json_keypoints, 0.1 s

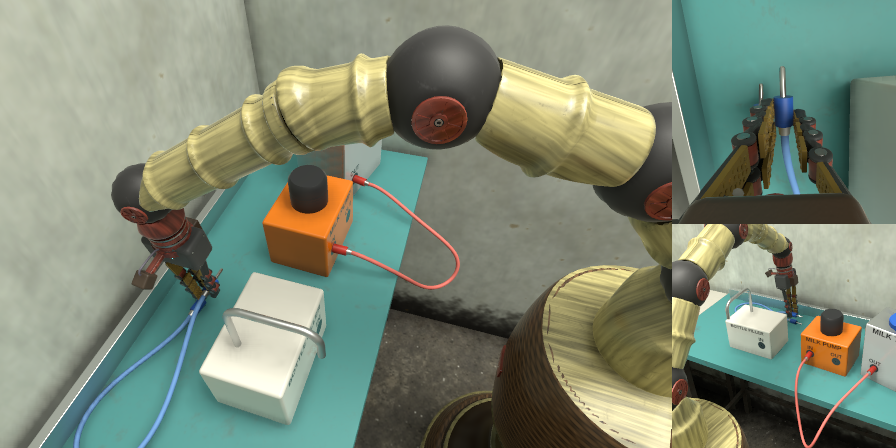R 770 140 83, 1 -11 -99, -100 -6 -1, 18. Base. Camera 352 452 749, 28 -62 -74, -92 -39 -2
{"arm": {"points": [768.8, 153.2, 202.5, 789.5, 140.9, 83.4, 751.3, 138.6, 83.1]}, "base": [0.0, 0.0, 0.000]}

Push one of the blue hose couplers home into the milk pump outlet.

{"arm": {"points": [779.1, 120.0, 239.7, 791.6, 108.1, 120.5, 771.8, 105.2, 120.4]}, "base": [-0.1, -0.1, 0.000]}
